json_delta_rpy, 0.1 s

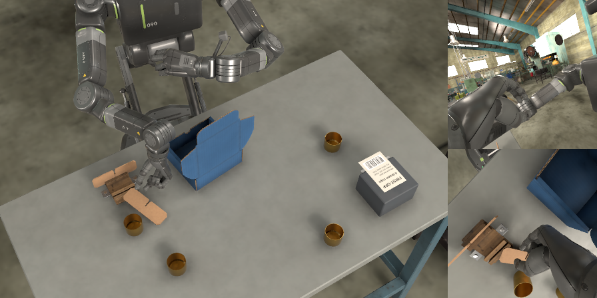R 604 -236 51, 26 -72 -64, -17 62 -76, 11, tips 15 29 124, 15 65 125, 6 44 75, -10 40 66, -21 39 60. L 380 -86 318, -57 -47 -67, 16 74 -65, 23, tips 15 -28 124, 24 -65 125, 6 -66 125, -10 -41 66, -22 -38 59. Base. Camera 1631 -318 1634, -55 19 -81, 34 94 -1

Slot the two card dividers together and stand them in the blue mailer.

{"right": {"position": {"x": 0.7, "y": -0.5, "z": -0.2}, "rotation": {"roll": -0.1, "pitch": 0.5, "yaw": 0.9}, "grip": 0.12}}
